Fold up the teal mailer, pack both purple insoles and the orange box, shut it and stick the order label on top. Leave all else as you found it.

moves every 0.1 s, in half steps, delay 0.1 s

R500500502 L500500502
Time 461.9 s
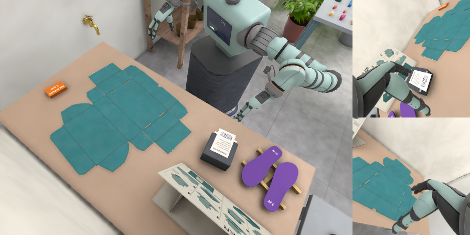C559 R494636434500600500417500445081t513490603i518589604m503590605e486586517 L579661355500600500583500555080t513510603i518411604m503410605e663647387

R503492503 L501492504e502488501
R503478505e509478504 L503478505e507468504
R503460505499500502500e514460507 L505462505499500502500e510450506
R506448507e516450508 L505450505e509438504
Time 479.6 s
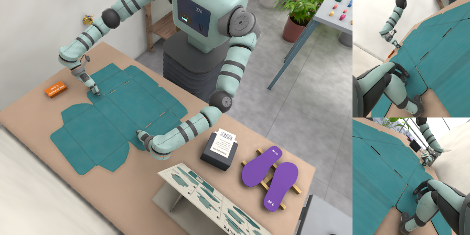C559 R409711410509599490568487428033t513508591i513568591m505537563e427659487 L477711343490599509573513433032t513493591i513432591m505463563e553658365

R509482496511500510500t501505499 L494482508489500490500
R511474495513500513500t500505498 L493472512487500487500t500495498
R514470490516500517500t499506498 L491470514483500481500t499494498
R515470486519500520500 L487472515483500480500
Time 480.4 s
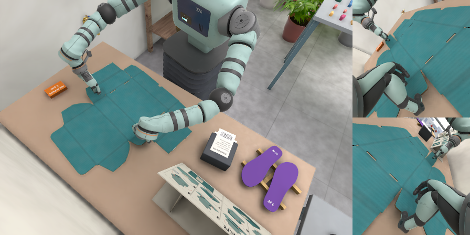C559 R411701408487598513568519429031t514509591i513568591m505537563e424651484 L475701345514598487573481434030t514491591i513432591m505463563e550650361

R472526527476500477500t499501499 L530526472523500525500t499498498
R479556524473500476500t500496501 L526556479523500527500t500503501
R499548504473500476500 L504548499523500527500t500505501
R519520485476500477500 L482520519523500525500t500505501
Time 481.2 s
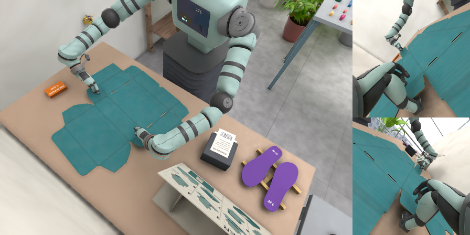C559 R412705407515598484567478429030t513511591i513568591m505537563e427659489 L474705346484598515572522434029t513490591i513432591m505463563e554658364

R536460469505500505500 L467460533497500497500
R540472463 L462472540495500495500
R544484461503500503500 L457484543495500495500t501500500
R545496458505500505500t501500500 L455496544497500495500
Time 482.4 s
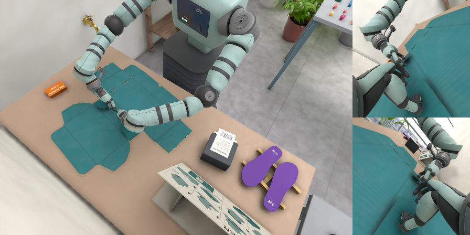C559 R433708386507600494569490428030t513510591i513568591m505537563e434658472 L453708367493600506573509432029t513490591i513432591m505463563e538658371

Rt499500500
hold
R500506500
hold
R499502502 L502502500
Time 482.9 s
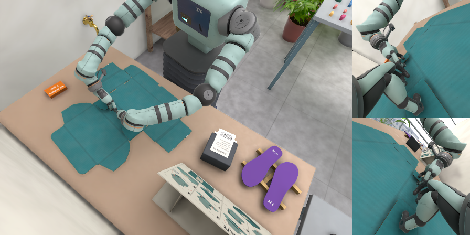C559 R434708386506600494569492428031t513510591i513568591m505537563e435658472 L453709367494600505573508433030t513490591i513432591m505463563e537658372

R492480508498500499500 L509480494502500501500
R483452516497500497500 L519452485503500503500
R476432528495500495500 L529434476506500507500
R468428537495500495500 L538428468506500507500
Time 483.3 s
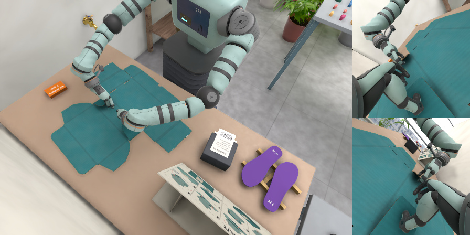C559 R431704388507600493569490428030t513510591i513568591m505537563e432657475 L454704365493600506573509433029t513490591i513432591m505463563e541657369

R460432547 L548430462
R456438558498500499500e463470552 L560438459502500501500e553470464
R465460576e466482572 L577460469
R480484593e474498589 L595482483
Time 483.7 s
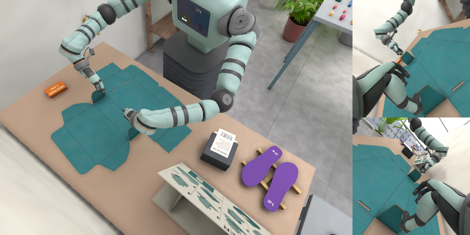C559 R422687399509599490568486428030t513510591i513568591m505537563e424652485 L466688356489599509573514433029t513490591i513432591m505463563e552652362

R494502602 L602502498
R509514603 L602514512
R528524596501498498500 L594524531
R544530588 L586532549
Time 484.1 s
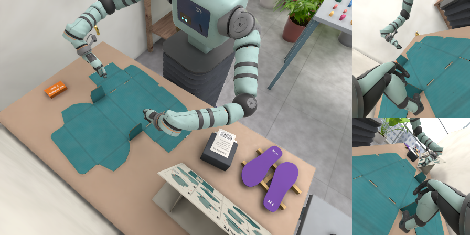C559 R422688421508599489568486428030t513510591i513568591m505537563e421653507 L488688356489599509573514433029t513490591i513432591m505463563e573653358

R555534583 L580534559
R563534579 L578534566
R564536579 L576536566
R562538576 L573540565
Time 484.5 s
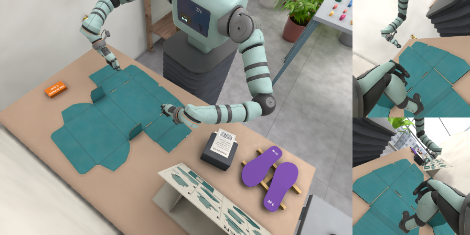C559 R434695439509599490568486428030t513510591i513568591m505537563e424655527 L506695369489599509573514433029t513490591i513432591m505463563e594656362

R557550566 L566550560
R548560554 L553560549
R528560532 L530560530
R513550509 L507550513
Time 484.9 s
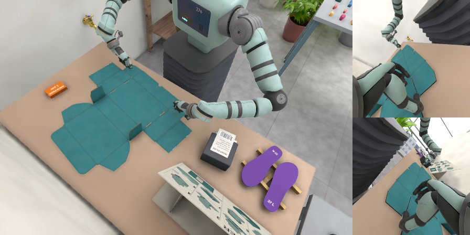C559 R445704451509599490568486428030t513510591i513568591m505537563e431658542 L518705379489599509573514433029t513490591i513432591m505463563e609659369

R507530494 L495530505
R508510490 L490510509
R514502488 L489504513
R516502488 L485504516
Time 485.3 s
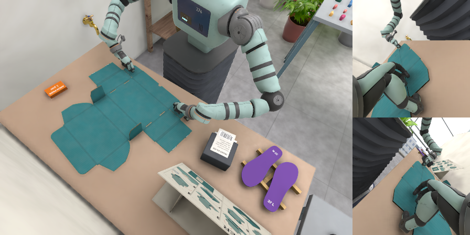C559 R447711451509599490569486428030t512510591i513568591m505537563e433662542 L517711382490599509573514433029t512490591i513432591m505463563e608662372

R510502491
Rt501502500 L494504508t501499500
Lt501497499
Rt501504499
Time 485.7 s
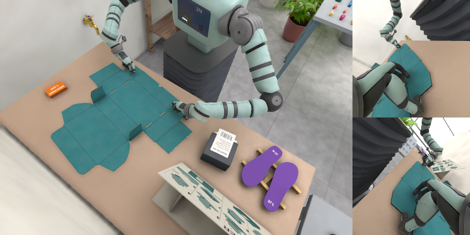C559 R448711450509599490569487428033t513507591i513568591m505537563e433663540 L516711383490599509573513433032t513493591i513432591m505463563e607663371

R505504497 Lt501496499
R505498497502500501500t500505499 L498498507498500499500t501495499
R507490496505502505500t500505499 L496492507494500493500
R507482496511502510500t499506498 L494482508491500490500
R509476494514500515500 L492476510486500485500t499494498
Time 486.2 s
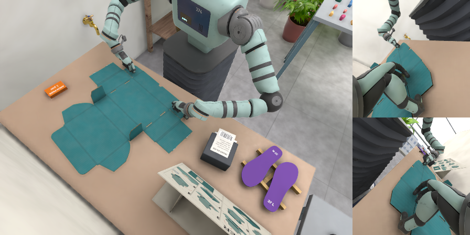C559 R448710450508599492569489428033t514507592i513568591m505537563e432662540 L516711383492599507573511433032t514493592i513432591m505463563e606662370

R514472490516498517500t499507497 L491472513483500481500
R518472488521500518500t498507497 L487472513483500480500t498493497
R519474483521500520500 L483474516483500480500
R517476484518500516500 L483474516485500481500t498492496
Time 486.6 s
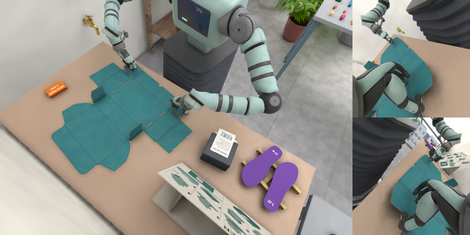C559 R449704449494600506569509428032t513508592i513568591m505537563e426656533 L515705384507600494573491433032t514493592i513432591m505463563e600656364

R500480502502500500500 L502480500500500498500
R480492521484500483500t498506496 L520492481516500517500t498493496
R474526527474500478500t499502498e533520574 L529526474523500525500t499498498e571522536
R477556524473500476500t500497501e546544561 L526556479523500527500t500504501
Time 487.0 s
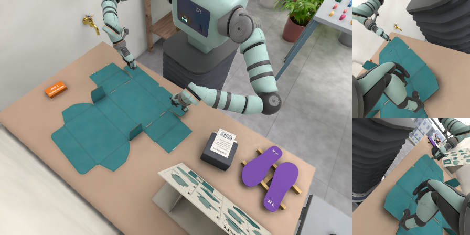C559 R449700449491599511568514428026t513514590i513568591m505537563e424652533 L515701384511599491573486433025t513485589i513432591m505463563e600653362

R499548504473500476500t501495501e541550533 L504548499523500527500t501506502
R519520483476500477500t501495501 L481520517521500526500
R523488478482500484500 L477488524515500519500t500503501
R524464480489500490500 L479464524509500512500
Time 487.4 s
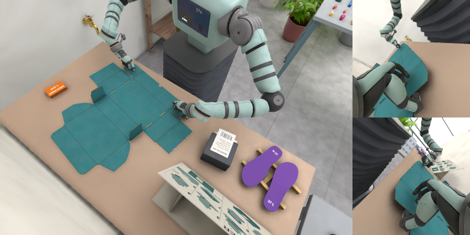C559 R448709450512599489568484429029t513511590i513568591m505537563e432662541 L516709383488599511573516433029t513489590i513432591m505463563e607662371

R527454477t500499500 L478454526503500503500
R530454472500500502500 L472454529500500498500
R534462469503500505500 L467462533497500497500
R539472464505500505500 L462472538495500495500
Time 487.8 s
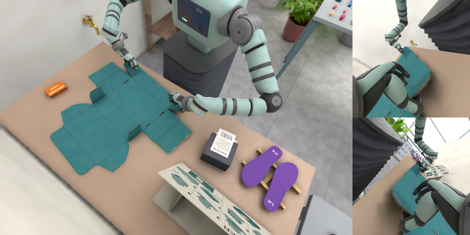C559 R454700444515598484567478429031t513510591i513568591m505537563e430661538 L510700389484598514572521434030t513490591i513432591m505463563e604661369

R544484461505500505500 L459484543495500495500
R548496460505500503500t500501500 L457496543495500495500
R545510458503500503500 L457510543497500497500
R542524461503500505500 L459524543497500497500
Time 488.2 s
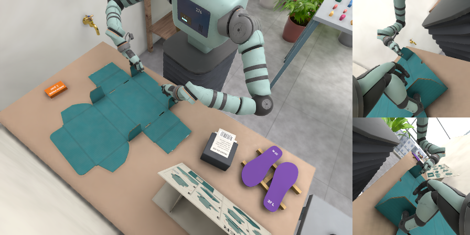C559 R462696437511599488568483429031t513509591i513568591m505537563e427662526 L503696396488599511573516433030t513490591i513432591m505463563e593662365

R538534468503500505500 L466534537495500495500
R531542474503500503500 L474542529495500495500t501499499
R522546482505500503500e522532474 L480546521495500497500
R516542488503500505500t499500500 L487544513497500497500
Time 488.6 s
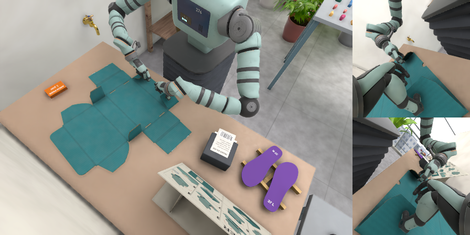C559 R470702429508599491569488428030t513510591i513568591m505537563e430668516 L494702404492599508573511433030t513490591i513432591m505463563e583668367

R509528494501500504500 L496528507
R504512499 L499512504498500500500
Lt499500500
hold
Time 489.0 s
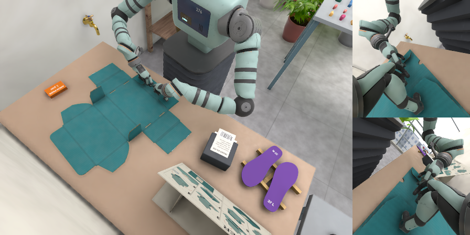C559 R473709426506600494569491428030t512510591i513568591m505537563e432672513 L492709407494600506573508433029t513489590i513432591m505463563e580671369

Lt500501500
hold
R499502502t501500499 L502502500e506506507
R492480508 L508480492502500501500
R483450516497500497500 L519452483505500503500
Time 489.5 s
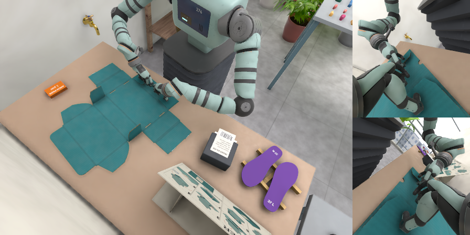C559 R473709426506600494569492428030t512510591i513568591m505537563e432672513 L492709407494600505573508433029t513489591i513432591m505463563e580672370

R474434527495500495500t501500500 L529434474505500505500
R465430535494500493500 L538430468506500507500
R455432544t500499500 L545430456
R443438545e478446553 L546436444
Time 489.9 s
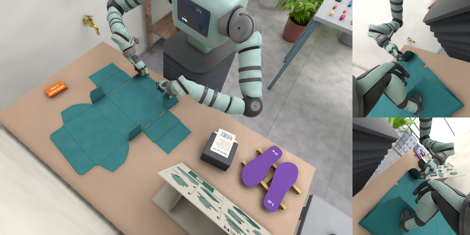C559 R467696431509599491568487428030t513511591i513568591m505537563e427663520 L497696401491599509573513433029t513490591i513432591m505463563e587663365

R424458533 L537460423
R406484521 L525486408e530472495
R398502512 L515504400500498500500
R399516508 L512516398500496500500
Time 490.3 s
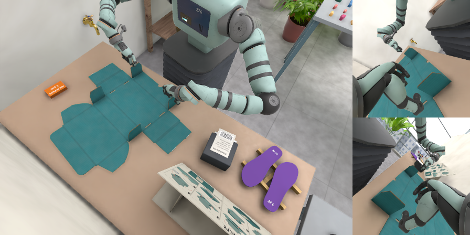C559 R451686439510599490568486428030t513510591i513568591m505537563e423653530 L505687385490599509573514433029t513490591i513432591m505463563e597653361

R403528515 L518528403500492500500
R407538523 L525536408498490500500
R410544526 L529542409498488500500
R412548528 L528548413498486499500
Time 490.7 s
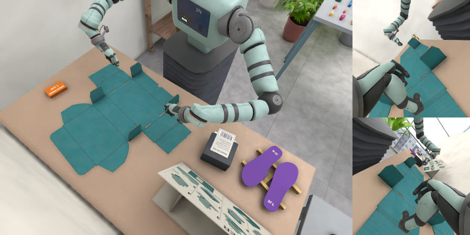C559 R429692442510599490568486429030t513510591i513568591m505537563e423652531 L508692363489599509576515437029t513490591i513432591m505463563e599653362

R424560525 L525562424498486499500
R441570520 L520570439498488499500
R468564512 L512564466
R492552502 L504552491
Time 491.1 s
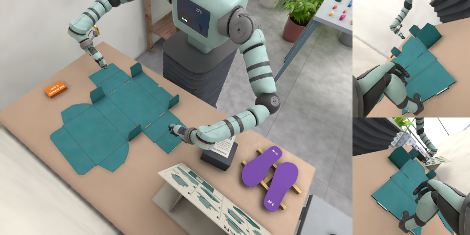C559 R412704447510599490568485429030t513510591i513568591m505537563e425656529 L513704346488599508582514444029t513490591i513432591m505463563e598657364

R507530496 L497530505498498500500
R511510493 L494512510
R512504491 L489504513500500500500
R514504488 L487504513
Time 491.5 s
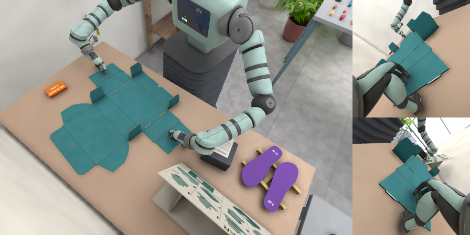C559 R411711447510599490568486428030t513510591i513568591m505537563e426660527 L513711345488599507583514446029t513490591i513432591m505463563e597661365

R510504491 L492504510
hold
Rt500501500 L499504504
hold
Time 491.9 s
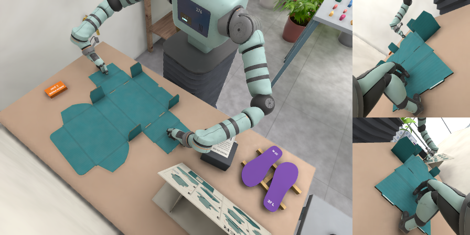C559 R413711445509599491569487428031t513509591i513568591m505537563e426660526 L512711347489599507583514445030t512490591i513432591m505463563e596661365

L499504504500500500500
R504498499502500501500 L499498504499500496500
R504490499506500507500 L499492504496500491500t501499500
R505484497511500512500 L495484505490500486500
R511480495516500515500 L494478510488500482500
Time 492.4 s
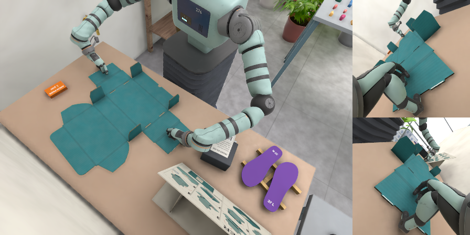C559 R413710445507600493569490428031t513509591i513568591m505537563e425659526 L512711347492600506583510445030t513491591i513432591m505463563e596660364

R514476490521500520500 L491476513486500477500
R516474488524500523500t499503499 L487474515483500473500
R517476486524500523500t499504498 L483476516481500472500t501497498
R519476483524500523500t499505498 L482478519480500470500t501496498
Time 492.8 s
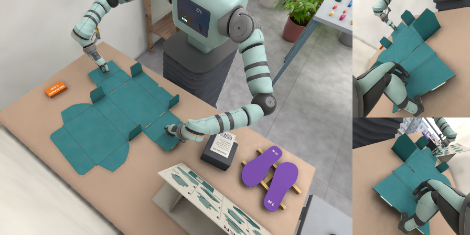C559 R414705444492599508569511428033t513507592i513568591m505537563e422653524 L511705348509599494583489445032t513492592i513432591m505463563e592653360

R522478482525500525500 L480478521482500469500
R520482483522500521500t499505497 L482482519483500473500t501495498
R507496494505500505500t499505497 L496496507496500493500
R494510508487500487500t499505497 L509508494510498516500t500495497
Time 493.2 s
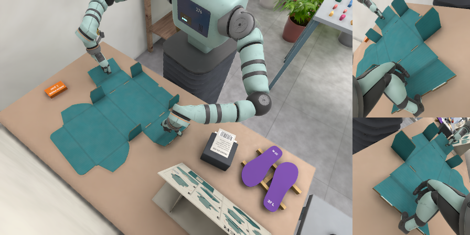C559 R417700441475593526564536432032t513508592i513568591m505537563e418647516 L508701351530593480578464448031t513492592i513432591m505463563e583647356

R487518515478500477500t498505497 L516516488517498527500
R486522518475500475500 L519522485520500530500
R482522519473500476500 L520522483520500530500
R480520521473500476500 L522520480520500530500
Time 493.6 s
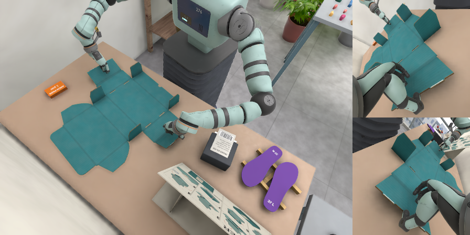C559 R414703444488598513568518429028t513512590i513568591m505537563e420650523 L511703349515598491582483445028t513488590i513432591m505463563e591650359

R482518521475500475500t500499499 L520518483521500528500t499501499
R485518516475500475500t501496501 L517518486523500525500t500503501
R494520508476500479500t501495501 L509520494524500521500t500504501
R500522502482500484500 L502522500524500515500t500503501
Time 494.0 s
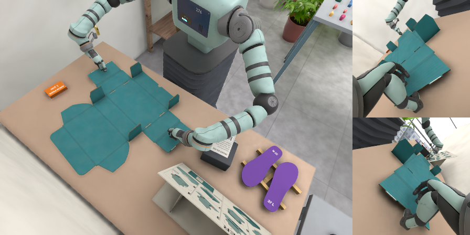C559 R411707447507600493569490428026t512514590i513568591m505537563e424656528 L514707345494600507583509445026t513487590i513432591m505463563e596656363

R502514501489500490500 L500514502514502509500
Rt500499500 L500504502505500503500
hold
hold
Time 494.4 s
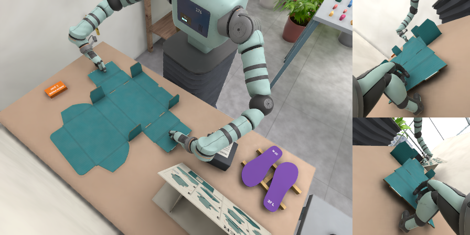C559 R411710447515598484567478430030t513510591i513568591m505537563e426660527 L514710345486597519581522446029t513490591i513432591m505463563e594660364

R519502483 L486502518493498506500
R533496467 L469496532486496510500
R537466466498500499500 L467466535490498509500
R534436469498500499500 L469436534497502503500
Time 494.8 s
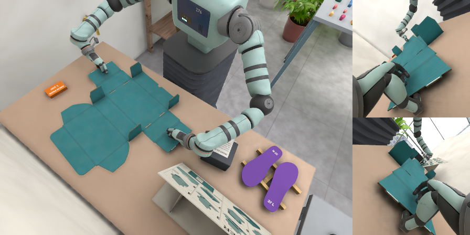C559 R414710444515598484568478430030t513510591i513568591m505537563e426661526 L511710348484597516582522447029t513490591i513432591m505463563e596661365

R534420469 L470422536500510500500
R539420466500500500500 L465420541500520500500
R543426459502500501500 L459426545500520500500
R550436453502500501500t500501500 L453436551500516498500
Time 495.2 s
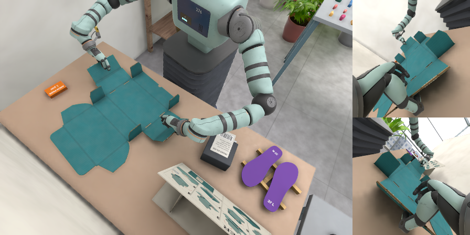C559 R422694436515598484567478429031t513509591i513568591m505537563e423655525 L503694356483598513577522440030t513491591i513432591m505463563e594656362

R556450449502500501500 L448450556497510497500
R559464447502500501500 L444464557497504497500t500499499
R561478446503500503500 L444478557
R559490447 L443490555498500499500
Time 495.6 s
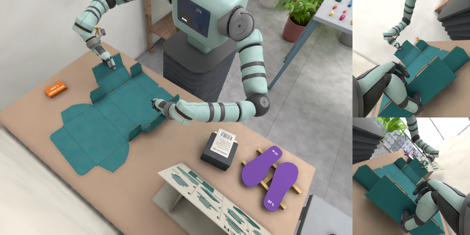C559 R434682425513598487568481429030t513510591i513568591m505537563e420651517 L492683368486598512573519434030t513490591i513432591m505463563e584652358

R554500450500500502500 L449500552497500497500
R540508463503500503500 L460506540497500497500
R497500503m500499500 L504500499498500499500m500501500
R454488546502500501500 L549486455498500499500
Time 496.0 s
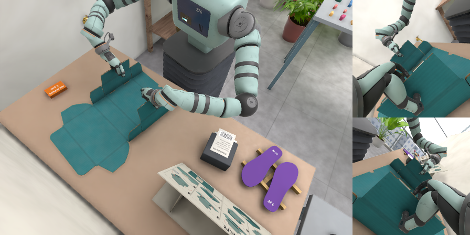C559 R444681415511599489568484429031t513510591i513568591m505538562e420651505 L482681378489599511573515433030t513490591i513432591m505463562e572652357

R436476565505500505500m500499500 L567474438495500495500
R437466565508500508500 L568468440492500492500
R454450546509500510500 L549452455491500490500t499500500
R474440527511500510500 L528440473491500490500
